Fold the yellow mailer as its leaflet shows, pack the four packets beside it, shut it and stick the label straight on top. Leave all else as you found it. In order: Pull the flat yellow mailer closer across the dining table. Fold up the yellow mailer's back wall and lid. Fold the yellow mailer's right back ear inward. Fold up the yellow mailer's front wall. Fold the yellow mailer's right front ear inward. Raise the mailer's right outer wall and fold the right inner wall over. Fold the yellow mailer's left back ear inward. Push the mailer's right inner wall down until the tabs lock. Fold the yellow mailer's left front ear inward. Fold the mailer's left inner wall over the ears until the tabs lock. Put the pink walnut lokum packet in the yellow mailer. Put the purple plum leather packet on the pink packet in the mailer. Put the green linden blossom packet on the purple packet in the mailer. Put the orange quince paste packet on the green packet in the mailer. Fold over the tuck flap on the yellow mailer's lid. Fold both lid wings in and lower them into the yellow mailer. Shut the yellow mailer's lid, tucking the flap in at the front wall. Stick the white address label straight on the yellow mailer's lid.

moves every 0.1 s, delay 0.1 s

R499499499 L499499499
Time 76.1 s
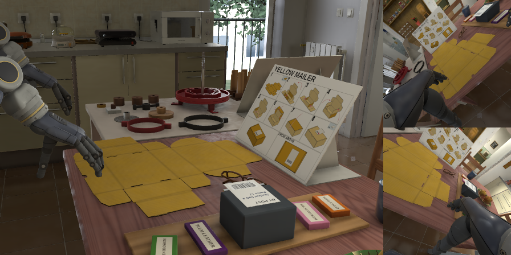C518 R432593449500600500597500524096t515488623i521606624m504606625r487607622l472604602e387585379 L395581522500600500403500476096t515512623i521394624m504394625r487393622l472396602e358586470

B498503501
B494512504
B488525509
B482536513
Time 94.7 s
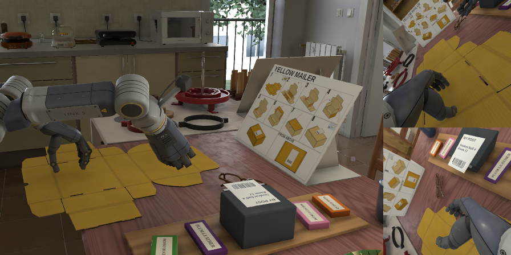C518 R490587480507532595556578470067t515506624i521588626m504588625r487588622l473589609e393562442 L416613501500600500409500459053t515487624i521420625m504419625r488419622l472417609e320585514

R509522515 L497506499503500493500
R508524515 L496509498505500489500
R505522511 L496512498506500487500
R503522508 L495512498506500488500
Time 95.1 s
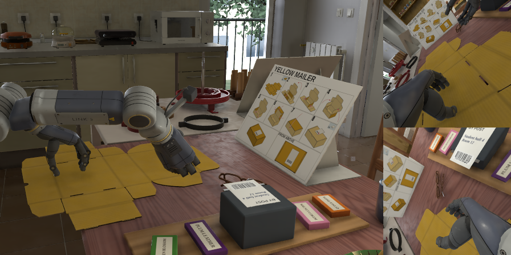C518 R494596486506531595556578471067t515506624i521588626m504588625r487588622l473589609e396560441 L415616501512599506410513459053t515487624i521420625m504419625r488419622l472417609e311586513

R502522507 L496510498505500489500
R501519505 L497507499503500493500
R501516504 L498505500501500497500
R500509502 L500502500t500499500
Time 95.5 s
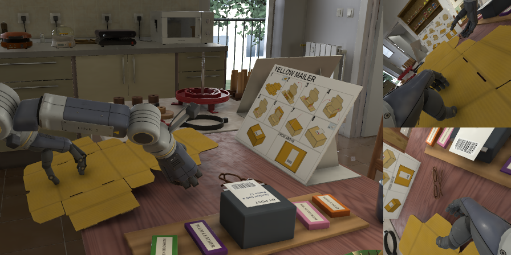C518 R495605489506531595556578471067t515506624i521588626m504588625r487588622l473589609e398558440 L415619501525596511412527460053t515487624i521420625m504419625r488419622l472417609e305586513

hold
hold
Lt501499500
hold
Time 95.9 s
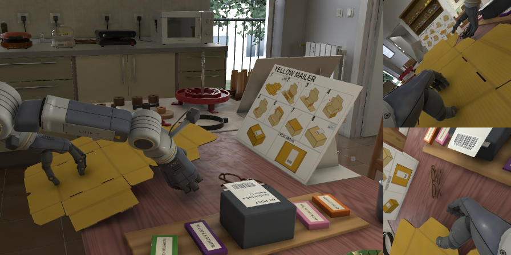C518 R495606489507532595556577470067t515506624i521588626m504588625r487588622l473589609e398558440 L415619500525596511412527460053t514487624i521420625m504419625r488419622l472417609e305586513

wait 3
Lt502498500
hold
hold
R496499506
R493499513
R490499519
R488499522 L500501501r500502500l500502500
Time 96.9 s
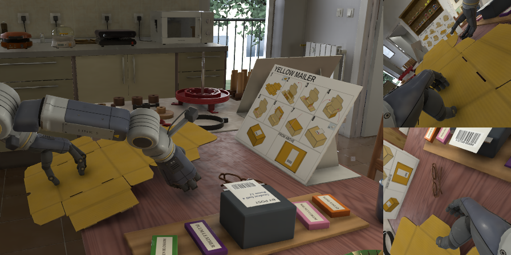C518 R493606493507532595556577470067t515506624i521588626m504588625r487588622l473589609e396559442 L415619500525596511412527460053t514487624i521420625m504419625r488419622l472417609e305586513

R489499521 L503499502499500502500t501494500i500503500m500501500
R491499517 L507497504498500504500t501487499i500506500m500503500r500504500l500504500
R495499510499499500500 L511496506497499506500t502476497i500511499m500506499
R497499504 L513496507497499508500t502474495i500512498m500507499r500505500l500505500
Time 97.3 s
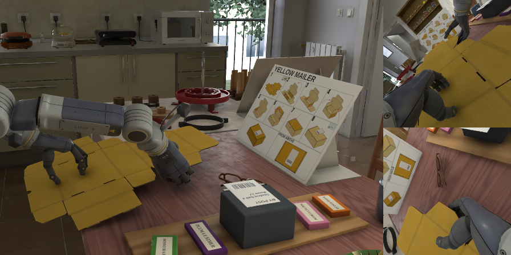C518 R489606501506532595556577470067t515506624i521588626m504588625r487588622l473589609e394560445 L416619501521597509411523460046t515483624i521424625m504421625r488422622l472420609e310586513

R498498501500499499500 L511499505496500509500t502477494i500513497m500509498
R498497500 L508502503495500510500t500490497i500508498m500508499r500506500l500505500
R498496499500499499500 L505504503495500510500t498515504i500494502m500499501
R497495499499498498500 L503506502495500510500t498516506i500495503m500500502r500504500l500504500
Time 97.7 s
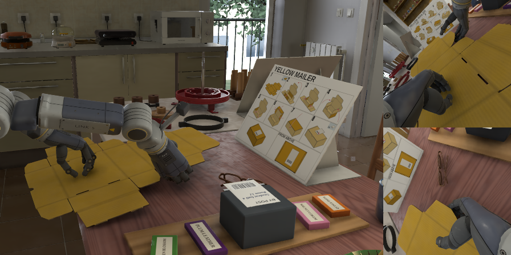C518 R489606502505532594557577470068t515506624i521589626m504588625r487588622l473589609e393560445 L421619503507600503409507458009t517458619i521437623m504431623r488427622l472425609e320585514

R495490498498495496500i500499500 L503506502497500508500t499511504i500494502m500497502r500503500l501503500
R493485498497492494500t500502500i501500500r500497500l500498500 L503506502498500505500t500497500i500498501m500499501r500505500l501505500
R491480497496489491500t501500500i501498500m500499500r500499500l500501500 L502507502t501484496i500502500m500501501
R489477497495488490500t500501500i501500500m500499500r500498500l499499500 L502507502t502475492i500506499m500503500r500504500l500504500
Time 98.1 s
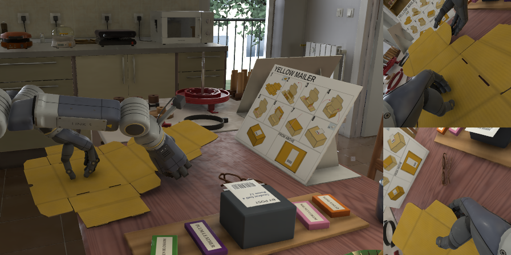C518 R486601501499536593565572473068t515506624i521590625m504588625r487587622l473587610e391562445 L422619504498600499409498458019t515470624i521439623m504433623r488432622l473430609e325584515

R487477496495487489500t500505500i500497500r500497500l499499499 L502507502t503474489i500507498m500503500r500503500l500503500
R485478494496487489500t500510500i500494500m500498500l499499499 L501507501t502486494i500504499m500501501r500503500l500504500
R483480493497487489500t501516499i500490500m500496499l500501499 L500507501t501490496i500504500m500500501r500502501l500504500
R482481492497487489500t501514499i500490500l499503498 L501507501t502493498i500502501m500499502r500502501
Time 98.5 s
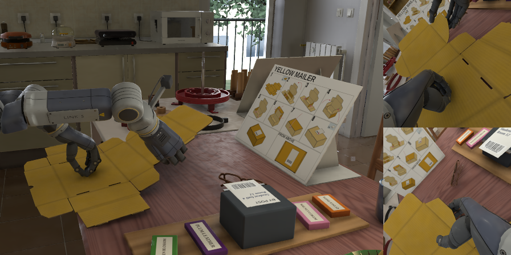C518 R480592499488543589580558482061t515513624i521590625m504587625r487584622l473582611e386566444 L424619504498600499409498458000t516453619i521445621m504440621r488438621l473435609e326584515

R481484492498487489500t501509499l499503498 L501507501t502488495i499505500m500500502l500503500
R480487492499487488500t499492500i501500500m500497500r500498500l499504498 L501506501m500501501r499502500l500503500
R480489491499486488500t499489501i500495500m500498501l499502498 L501506501t502491496i500502500m500499501l500503500
R479490490499486489500t499491501i500492500m500496501r500497500l499500498 Lt502499500i500497502m500497502r500502500
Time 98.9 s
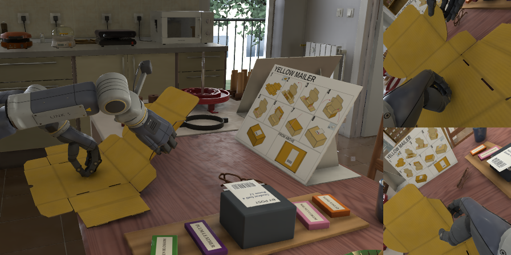C518 R471586495479549585591542497051t515519624i521587625m504583625r487583622l473582611e382571441 L425620505498600499409497458000t514455620i520448622m504443622r488441621l472439609e327584515

R479491489500487489500i500489500l500498499 Lt501507503i501492504m500494503l500502500
R478493488500487489500t500502500i500498500m500496500r500497500l500501499 Lt501502501i500494503m500495503
R476495488501488489500t500504500i500499500m500500499r500497500l500498500 Lt502489496i500501500m500499501r500501500
R474497488502489488500t501508499i500498500m500500499 Lt504477489i500507497m500503499
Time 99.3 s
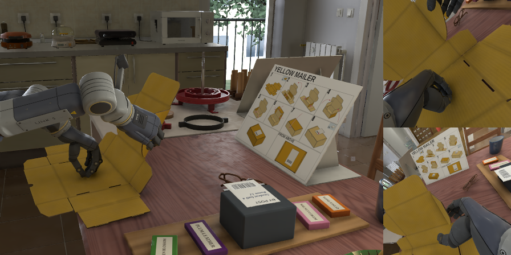C518 R462583489472554579595526516053t515514624i520584625m504579625r487580622l473582609e376576436 L425620505498600498409497458000t514458622i521448622m504442623r488442621l472441609e327584515

R473499488502490487500
R475501489502492488500t500506499i501494500m500499500r500498500l500498500 Li499507497r500501500
R484501493501495493500i501493500m500498501r500497500l500498500 Lt505483492m500502500l500501500
Rl500498500 Lt502511505i500492503m500495503
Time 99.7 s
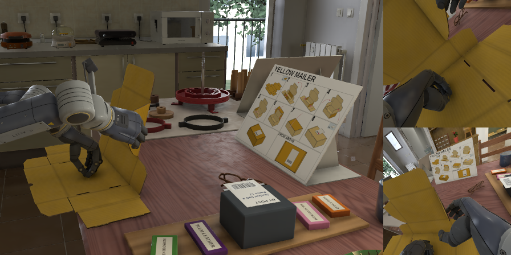C518 R451583484472557577596509528045t515522623i521585625m504579624r487578622l473579609e368581431 L425620505498600498409497458000t513452620i521448622m504443622r488443621l472441609e327584515

Rt500502500i500494500m500498500r500498500l500498500 Lt502510505i500496503m500500503
Rt500502500i500494500m500498500r500498500l500498500
Rt500502500m500498500l500498500 Li500498502m500501502
Rt500494501i501493500m500499500r500502500l500502500 Lt503495498i500499500m500499500
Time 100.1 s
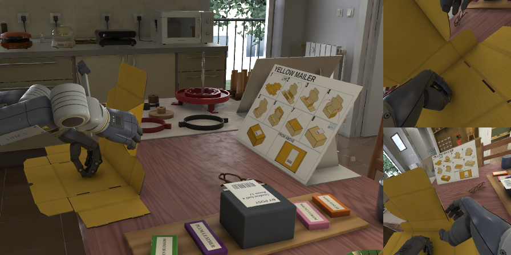C518 R451583484472558577595508529041t515524623i520582626m504577625r488575622l472577609e368581431 L425620505498600498409497458000t513457623i521446624m504444624r488444621l472442609e328584515

Ri501493500l500502500 L499499500500500500500t504487494i500504498m500501499
Ri501492500 Lt504482492i500507497m500503498
Ri500493499
hold
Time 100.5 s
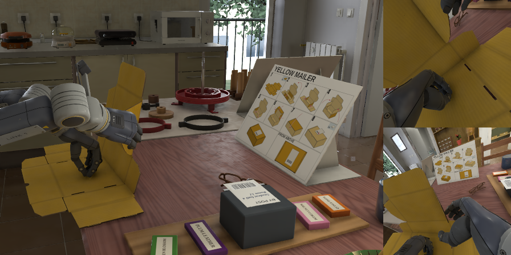C518 R451583484472557577595508529043t515518624i521577626m504576625r487577622l472579609e368581431 L426619505498600498409497458000t514453621i521446624m504445624r488444621l472442609e328584515

hold
Lt503491496i499505498m500501499
L498502500t501510503i500495502m500497502
R499501500 L497506500t501506502i500497501m500498501
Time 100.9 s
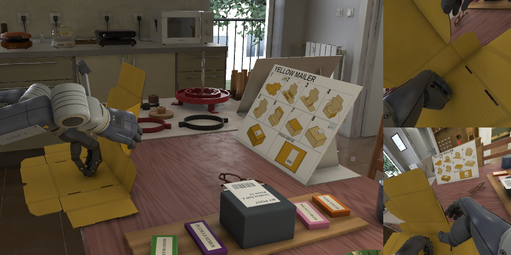C518 R451583484472557577595508529043t515518624i521575625m504576625r487577622l472579609e368581431 L425619505498600498409497458000t514454621i521446624m504444624r488444621l472442609e328584515

R499501500i500498500 L497509500500500501500t501505501
Lt501498499i500498500
Ri501498500 Lt502494498i500501500m500501500
Ri501498500 Lt502491497i499502500
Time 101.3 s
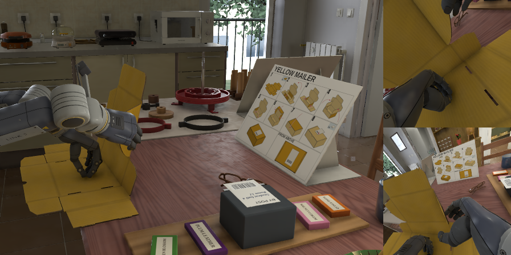C518 R451583484471557577595508529043t515518624i521576625m504576625r487577622l472579609e368581431 L425620505498600498409498458000t514458622i521446623m504444624r488444621l472442609e327584515

Lt503488496i499504499m500502500
Lt502491497
R500499501t500497500i500501500m500503500r500503500l500503500 L495507500t502493497i500502499
R503500504 L495508500t502494498i500501500m500500501
R503501504i500502500r500502500 Lt502496499
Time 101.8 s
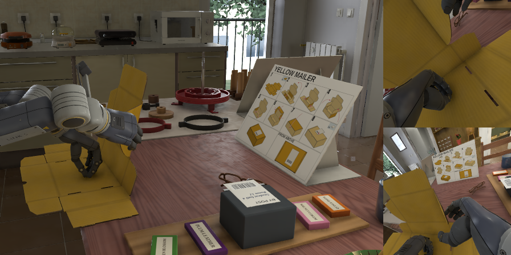C518 R451583484472557577595508529046t515517624i521577626m504577625r487578622l472580609e369580431 L426620505498600498409498458000t514455622i521446623m504445624r488444621l472442609e327584515

R501500502
Lt502496499i500501500m500499500
L499500500500500500500t502497499
hold
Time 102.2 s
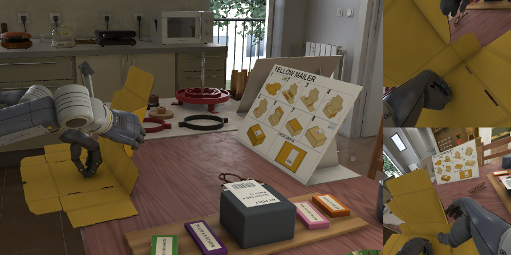C518 R452584485472557577595508529050t515515624i521580626m504579625r487580622l472581609e369580432 L426620505498600498409498458000t514455622i521446624m504445624r488444621l472442609e327584515

hold
Ri500497499 L499500500
hold
L499501500t501507502i500498501m500500501
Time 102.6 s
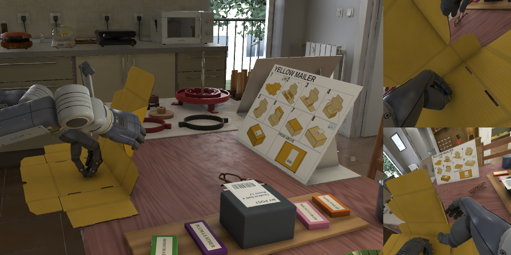C518 R452583485472557577595508529049t515515624i521580625m504579625r487580622l472581609e369580432 L426620505499600498409498458000t514455622i521446624m504445624r488444621l472442609e327584515

R499500501 L497505500500500501500
R500500502t500497500i501500500m500503500r500503500l500503500 L496508500500500502500i500497502
R505501506 L495509500t501506502m500499502
R509502510t500496500i501503501m500504500r500504500l500504500 Lt501506502i500496502
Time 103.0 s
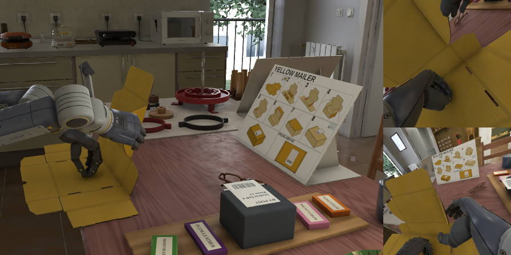C518 R453584486472557577595508529052t515514624i521580625m504580625r487581622l472583609e370580432 L426620505498600498409498459000t514458623i521447624m504445624r488444621l472442609e328583515

R508502513t500497500i500503501m500503500r500503500 Lt501506502
R504502514t500496500i500504501m500503500r500503500l500503500 Lt501506502i500495502
R500502516m500503500 Lt501507502i500494502
R497501517i501501500r500502500 L495510500m499498502
